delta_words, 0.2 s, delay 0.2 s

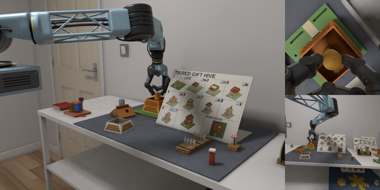R 83 311 1492, 2 97 24, 100 -2 1, 30, tips 0 -28 175, 30 91 178, 0 25 181, -30 -25 119. Camera 443, 0 22 98, 100 2 0

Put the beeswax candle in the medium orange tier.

R left 1 down 9 near 1 cw 5 tipright 4 close 15t500509497i500501500m500488496r500500501
